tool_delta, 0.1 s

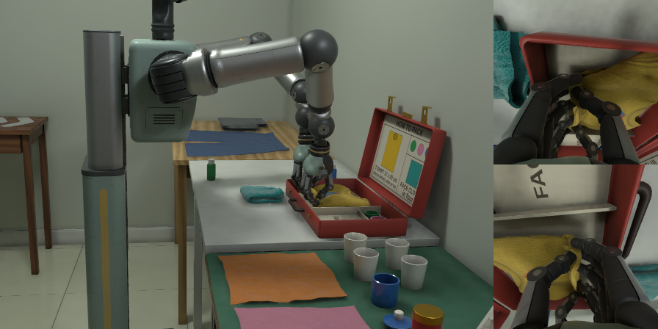R 228 492 1618, 0 99 15, -99 3 -14, 3, tips 0 -8 144, 23 2 144, 0 13 147, -23 3 146. L 213 492 1720, 4 99 -14, 99 -2 15, 1, tips 0 3 143, 23 0 144, 0 -16 147, -23 -1 145. Base. Camera 1312, 1 24 97, 100 -3 0

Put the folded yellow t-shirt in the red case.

R501499500499500500498t500494500i500512502m500501499r500510500 L500501500500500500499t500509500i500486502m500501499r500489500 B500500500
